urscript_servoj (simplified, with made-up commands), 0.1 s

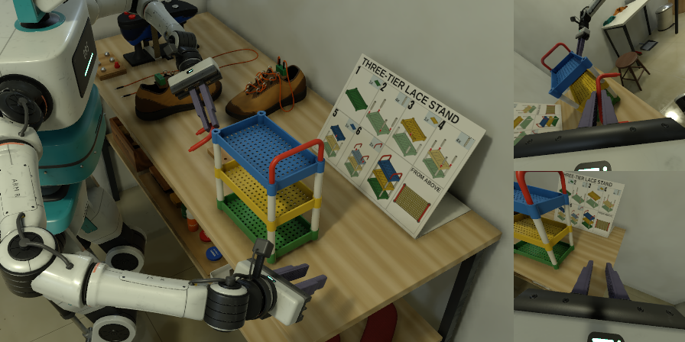R joints 53 73 -59 66 -40 55 -77, 588 -445 162, 61 60 -52, 70 -71 0, 30. L joints 60 63 -77 128 -88 24 -52, 404 24 190, 26 -87 -43, -90 -5 -44, 11. Torso joints 357. Camera 449 -1103 979, 5 77 -64, 100 -7 -1
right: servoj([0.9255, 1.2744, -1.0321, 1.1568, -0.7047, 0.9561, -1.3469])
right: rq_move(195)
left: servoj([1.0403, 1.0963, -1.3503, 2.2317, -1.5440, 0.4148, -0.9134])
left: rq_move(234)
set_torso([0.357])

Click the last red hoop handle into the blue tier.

right: servoj([0.9261, 1.2738, -1.0323, 1.1562, -0.7056, 0.9562, -1.3464])
left: servoj([1.0051, 1.0830, -1.2724, 2.1957, -1.3128, 0.4299, -1.2644])
left: rq_move(255)
